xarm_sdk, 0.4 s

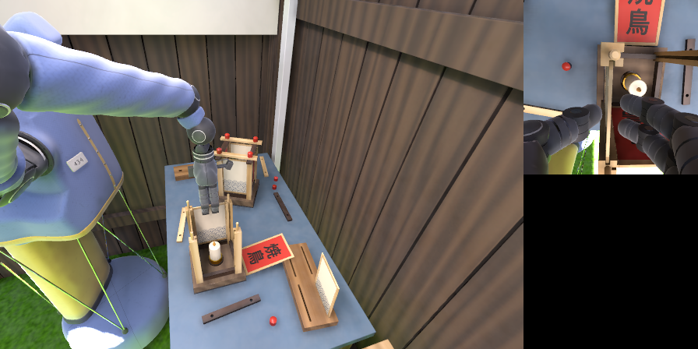R 595 -145 1025, 1 -5 -100, 27 -96 6, 18, tips 0 -21 176, 15 20 178, -15 19 178. Base. Camera 735 -776 1626, 4 80 -60, 100 -1 5
arm.set_servo_cartesian([595.2, -145.5, 1025.1, 176.8, 0.1, 15.6])
arm.set_gripper_position(103)
arm.move_thumb(0.0, -21.3, 176.3)
arm.move_index(15.2, 19.7, 178.5)
arm.move_middle(-15.2, 19.5, 178.1)
base.move(0.0, 0.0, 0.0)

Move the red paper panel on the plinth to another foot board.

arm.set_servo_cartesian([591.2, -152.2, 1075.6, 176.6, -0.4, 7.7])
arm.set_gripper_position(112)
arm.move_thumb(0.0, -21.4, 176.3)
arm.move_index(15.2, 19.8, 178.4)
base.move(0.1, 0.0, 0.0)
